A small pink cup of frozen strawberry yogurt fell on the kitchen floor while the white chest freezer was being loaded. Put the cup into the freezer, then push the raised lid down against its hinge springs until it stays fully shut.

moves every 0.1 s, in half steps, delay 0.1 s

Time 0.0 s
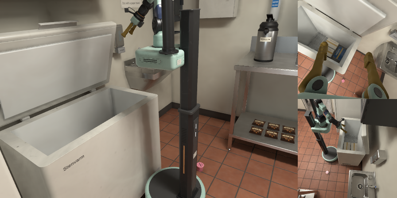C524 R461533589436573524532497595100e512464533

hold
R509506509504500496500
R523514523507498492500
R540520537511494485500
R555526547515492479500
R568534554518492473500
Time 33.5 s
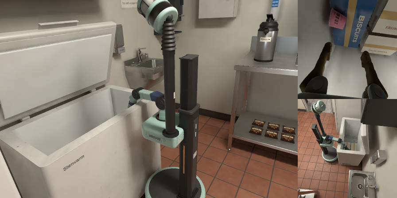C524 R439724596475594524431500427082e474625563

hold
hold
hold
R500498500
R500492500e500492500
R500484500e500484500
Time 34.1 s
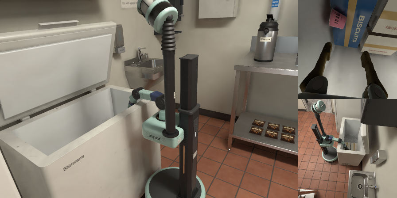C524 R439723596475594524431500427082e474625563

R500476500e500478500
R500472500e500472500
R500466500e500466500
R500458500e500460500
R500452500e500452500
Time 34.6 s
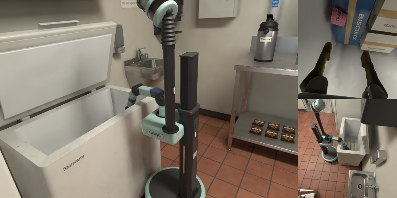C524 R439715596475594524431500427082e474616563

R500448500e500448500
R500448500e500450500
R500452500e500452500
R500458500e500458500
R500460500e500460500
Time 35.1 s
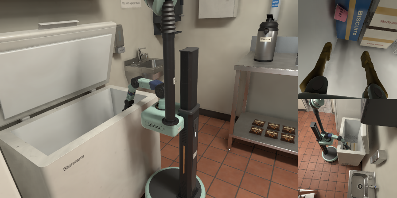C524 R439701596475594524431500427082e474603563

R500460500e500460500
R500460500e500460500
R500462500e500462500
R500462500e500462500
R500462500e500462500
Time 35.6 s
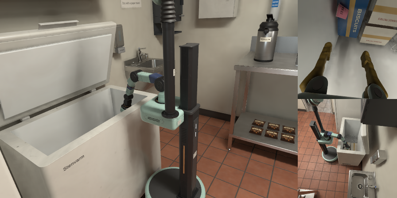C524 R439691596475594524431500427082e474593563

R502462500e500462500
R502464500e500464500
R500468500e498466500
R500462500e500462500
R500458500e500458500
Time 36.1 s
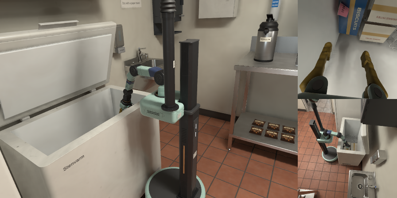C524 R439681596475594524431500427082e474583563

R500458500e500458500
R500460500e500460500
R500460500e500460500
R500460500e500460500
R500458500e500460500
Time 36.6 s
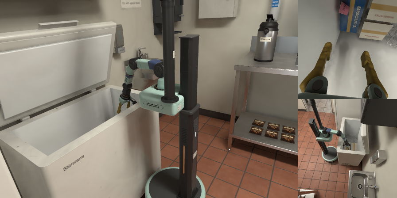C524 R439670596475594524431500427082e474572563

R500462500e500462500
R500466500e498468502
R500462500e500462500
R500458500e500458500
R500460500e500460500
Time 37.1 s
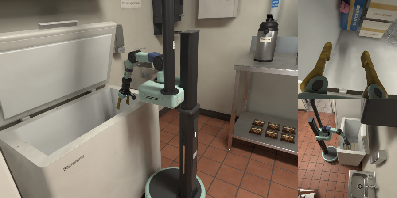C524 R439660596475594524431500427082e474562563

R500462500e500462500
R500462500e500462500
R500462500e500462500
R500460500e500460500
R500462500e500462500
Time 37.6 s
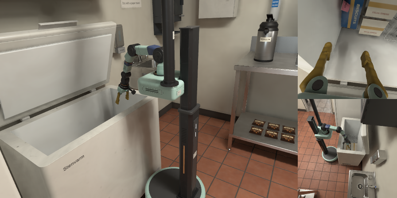C524 R439650596475594524431500427082e474551563

R500464500e500464500
R500464500e500464500
R500462500e500462500
R500462500e500462500
R500464500e500464500
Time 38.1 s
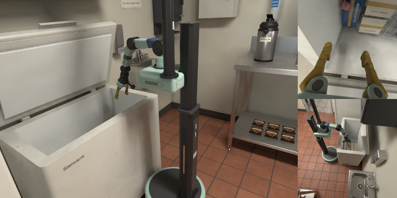C524 R439640596475594524431500427082e474542563

R500466500e500466500
R500468502e500468500
R500468502e500468500
R502466500e500466500
R502466500e500464500
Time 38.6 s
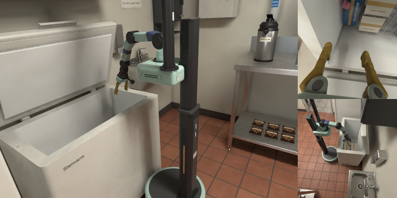C524 R439631596475594524431500427082e474533563

R500466500e500466500
R500470500e498470500
R500476500e498474500
R500484500e498482500
R500490500e500490500
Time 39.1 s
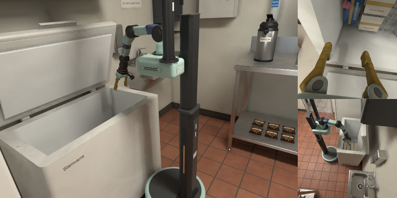C524 R440624596475594524431500427082e474526563

hold
R500498500
hold
hold
R496468500502500504460
R492434501507498508460
